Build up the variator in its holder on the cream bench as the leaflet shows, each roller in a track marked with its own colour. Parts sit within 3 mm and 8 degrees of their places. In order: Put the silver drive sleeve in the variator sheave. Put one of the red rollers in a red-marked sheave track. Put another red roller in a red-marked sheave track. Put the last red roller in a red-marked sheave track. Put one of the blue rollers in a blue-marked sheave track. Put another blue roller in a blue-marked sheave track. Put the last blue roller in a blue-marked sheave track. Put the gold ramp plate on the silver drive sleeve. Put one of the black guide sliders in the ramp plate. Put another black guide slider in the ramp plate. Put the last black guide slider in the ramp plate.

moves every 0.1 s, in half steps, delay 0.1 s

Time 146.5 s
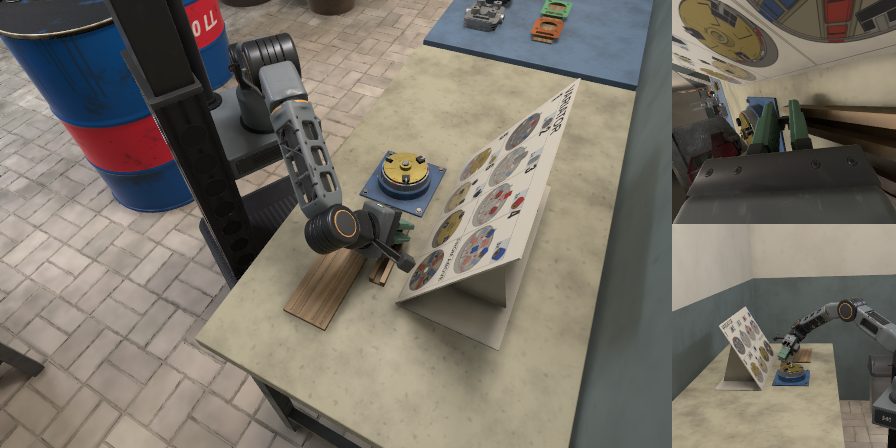C553 R528669372571559540468576444015e466607426

R501452512495502503500
R501442523488502508500
R501444545479502512500
R500456558471504517500
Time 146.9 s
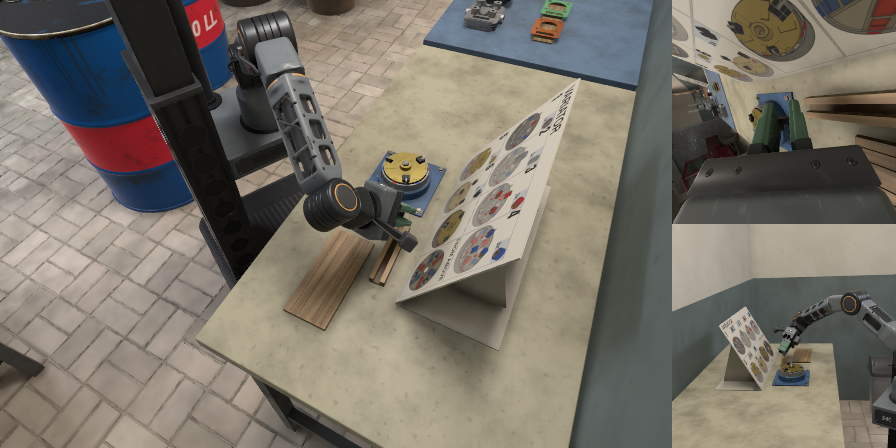C553 R528658375569563535465572440015e465599431

R497470569467504519500
R497480572466504520500
R497492569467504522500
R496496567467504522500
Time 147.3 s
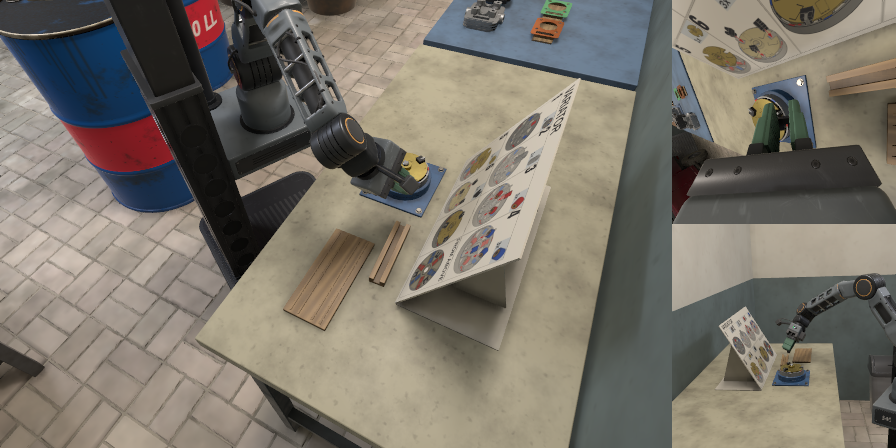C553 R528652389561578516455550426015e463581449

R498502566467504522500
R499506568468504521500
R498512566469504523500
R496516563471504522500
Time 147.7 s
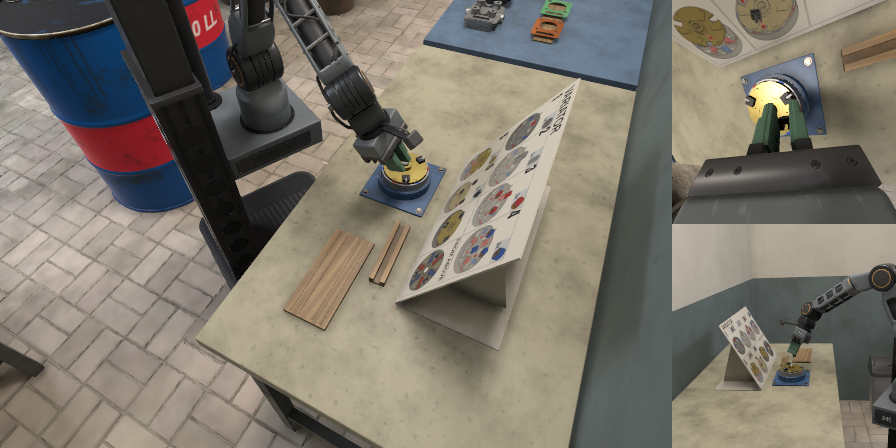C553 R527653403548588494447524419015e459572466

R498514554473502518500
R498510544478502514500
R500506529487502509500
R499504517493502504500
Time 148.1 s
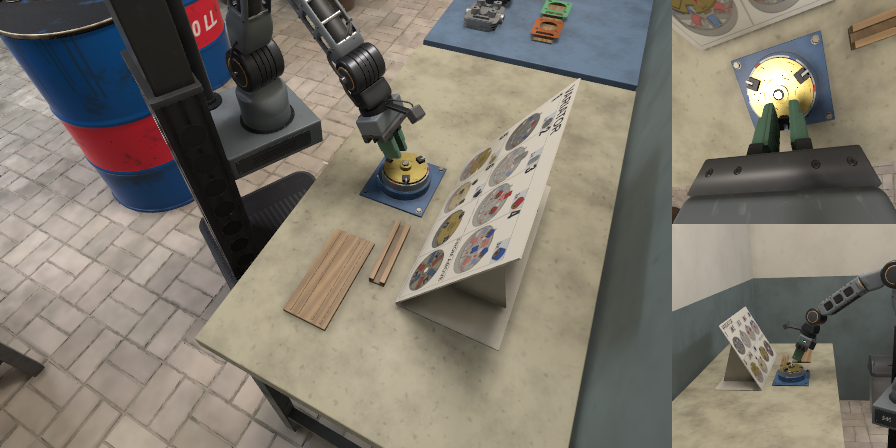C553 R527655414537590477443502418015e456568477

R500502507498500504500
hold
R500500500500500500500
hold
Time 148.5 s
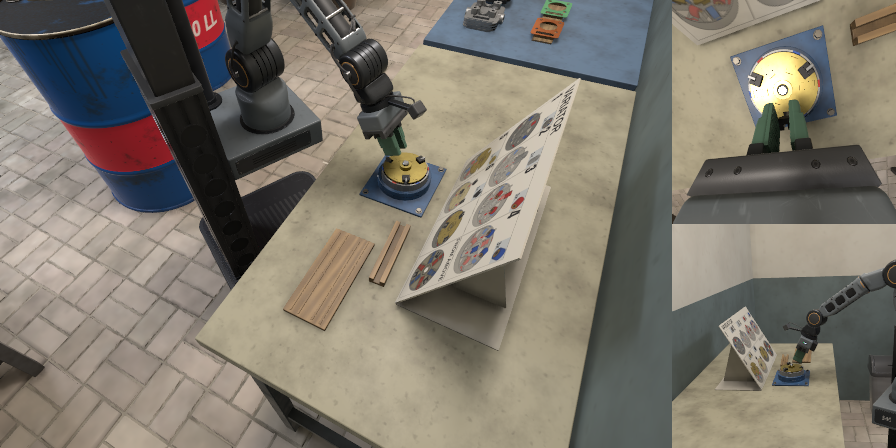C553 R527656415535590475443500418015e456568479

hold
R499510498
R499518498
R500520500
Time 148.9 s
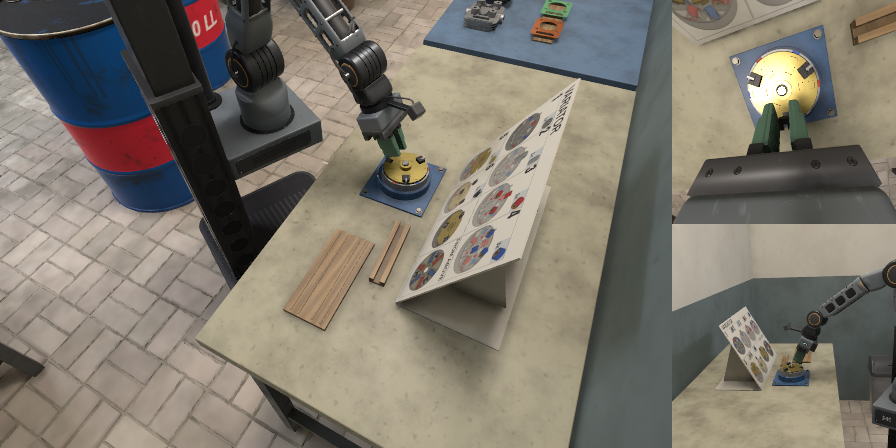C553 R527657415535590475443500418015e456568478

R500516500
R500516500
R500516500
R500514500
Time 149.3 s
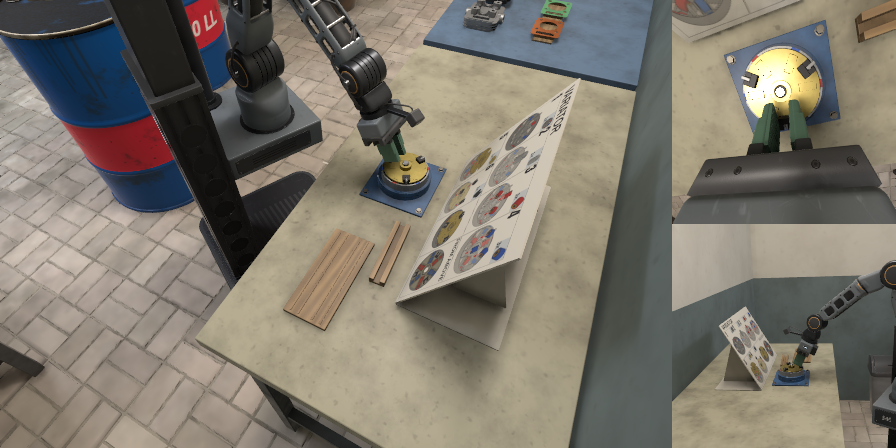C553 R527661415535590475443500418015e457569477

R500508500
R502506499
hold
hold
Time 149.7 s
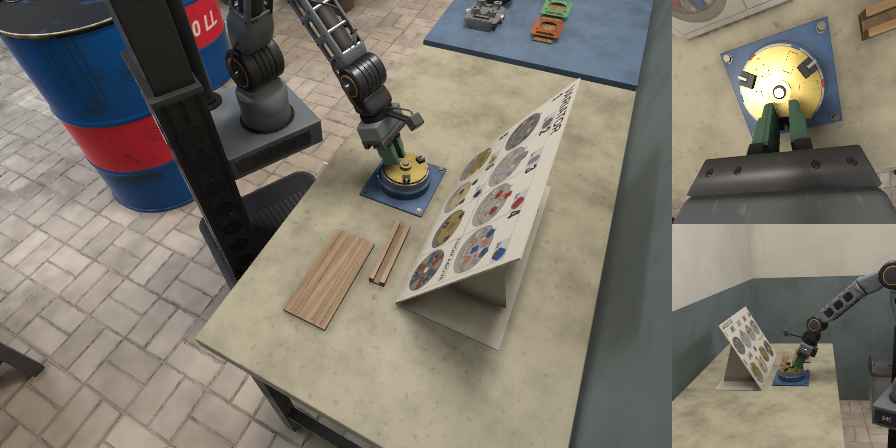C553 R527662415535590475443500418015e458569476

R500500500500500500511
hold
hold
hold
hold
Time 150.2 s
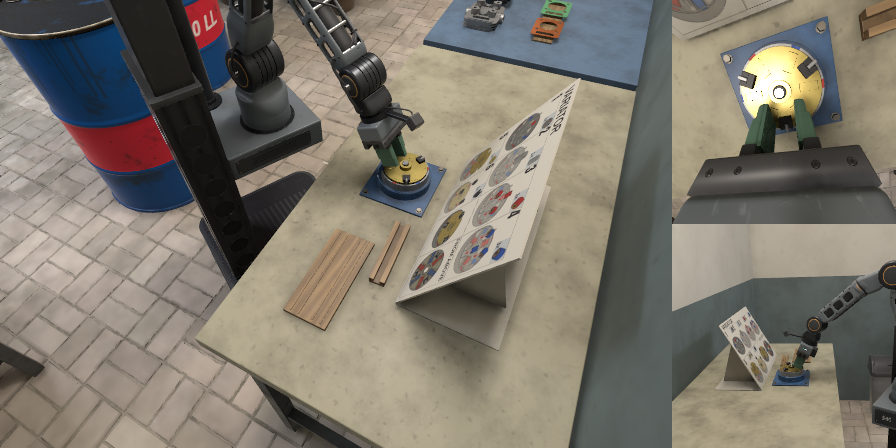C553 R527662415535590475443500418026e458569476

hold
R500494500
R500486500
R500476500
R500468500
R500454500495500496500
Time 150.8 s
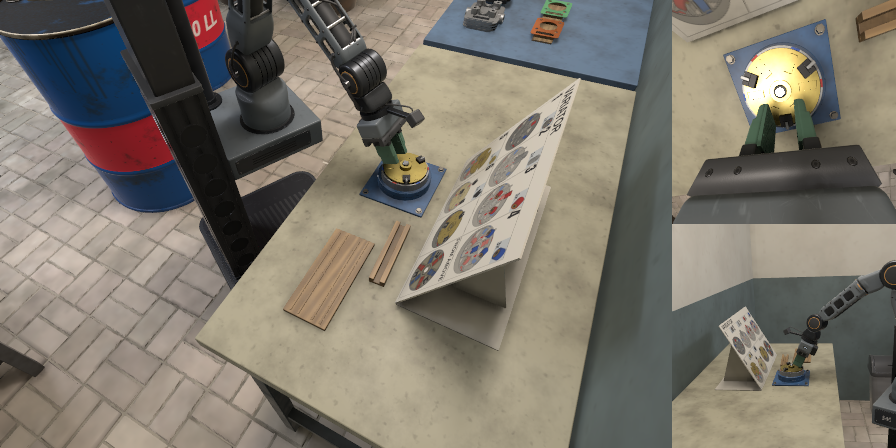C553 R527659415535590475443500418026e456568478

R500440500491500489540
R496422505488498482540
R489412509486496476540
R478416517484492472540
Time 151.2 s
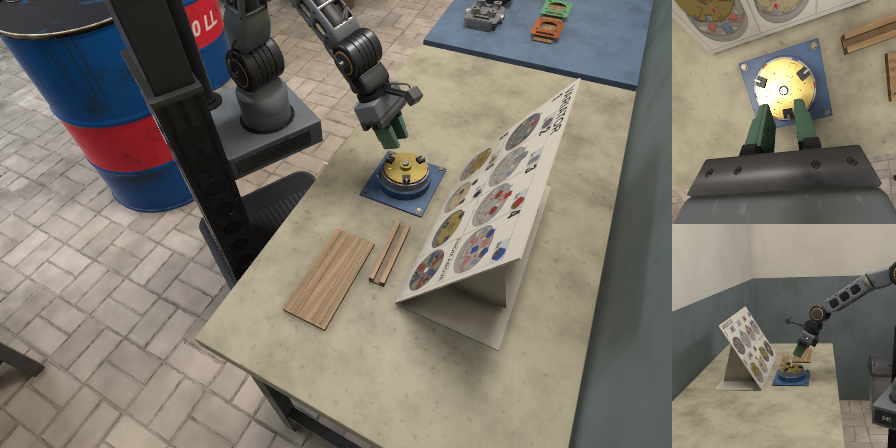C553 R526645416544585470444500417026e447566487

R468430524486490471540
R463450527487492473532
R465466528487494477500
R469478523488496482500
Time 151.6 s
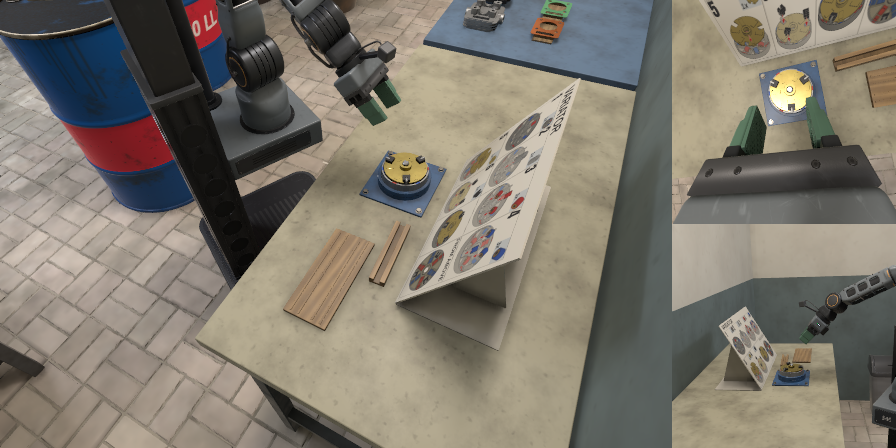C553 R520632420560572465448502414056e437566497

R475484517488498486500
R483490511492498491500
R490494507495498496500
hold
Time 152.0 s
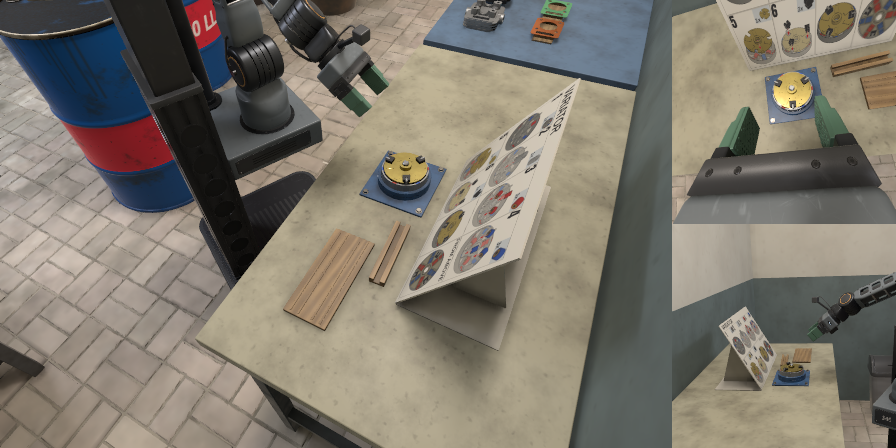C553 R515628424568562461450500413070e430568506

R499500503499500498500
hold
R500500500
hold
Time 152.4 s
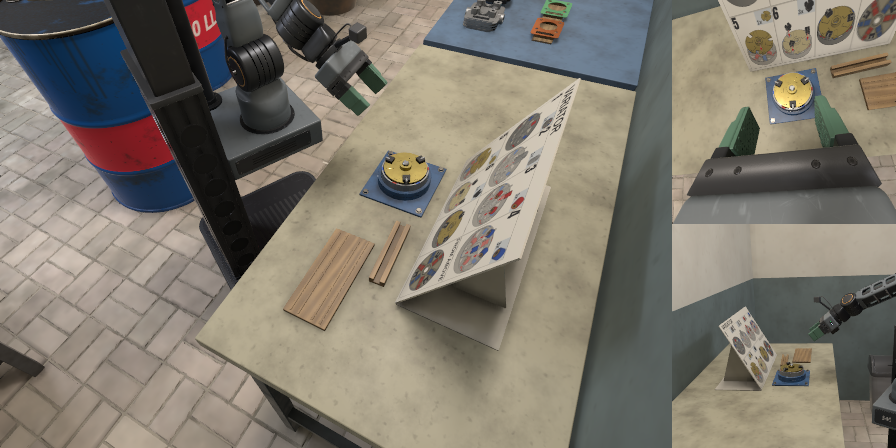C553 R514628424569561461450500413070e430569507

hold
hold
hold
hold
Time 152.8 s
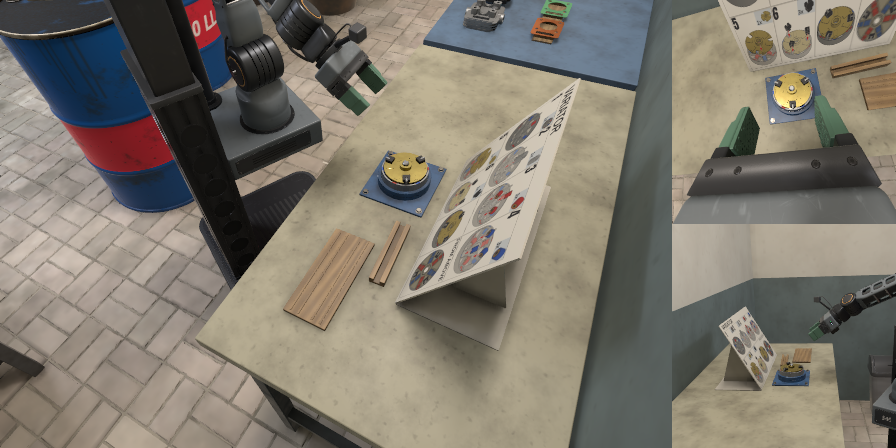C553 R514628424569561461451500413070e430569507

hold
hold
hold
hold
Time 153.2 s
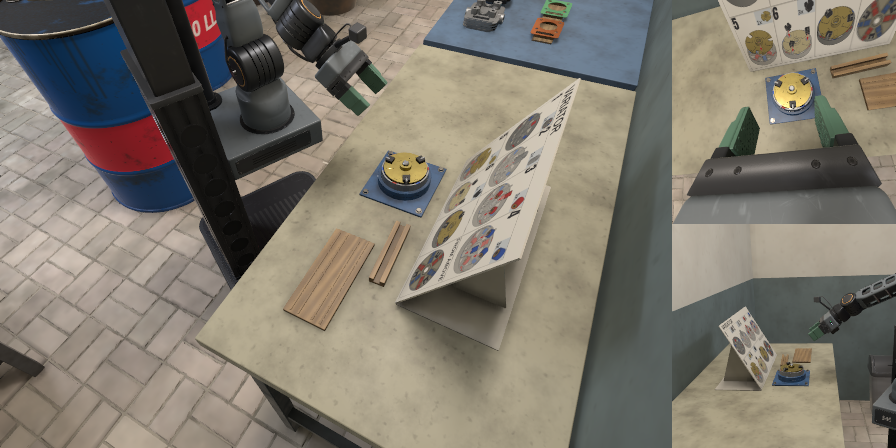C553 R514628424569561461451500413070e430569507

done
